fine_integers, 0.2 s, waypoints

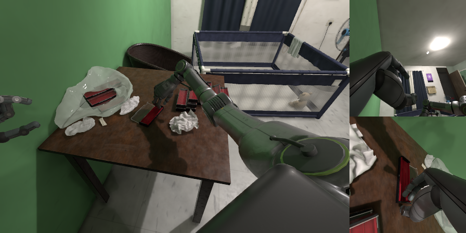R 799 -413 792, 35 3 -94, -5 100 1, 23, tips 18 36 148, 28 76 149, 7 76 150, -11 48 79, -25 47 71. L 591 86 1111, -1 -98 -19, -33 19 -93, 27, tips 18 -24 148, 18 -86 149, 7 -52 88, -12 -48 79, -25 -46 71. Camera 126 -48 1382, 61 -42 -67, -56 -83 0
79862,-41314,79156,-684,27849,243,2269,1819,3553,14832,2809,7602,14928,715,7603,14960,-1135,4783,7861,-2549,4656,7081,59067,8609,111064,3661,-22398,18370,2695,1796,-2439,14802,1813,-8631,14942,726,-5198,8827,-1193,-4769,7890,-2495,-4642,7092

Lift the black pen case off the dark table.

80141,-41252,78156,-640,27684,269,2205,1807,3549,14823,2808,7525,14953,712,7587,14975,-1136,4784,7846,-2508,4655,7153,59100,8619,111023,3662,-22393,18372,2685,1810,-2447,14805,1825,-8635,14928,715,-5198,8838,-1205,-4848,7856,-2452,-4646,7093
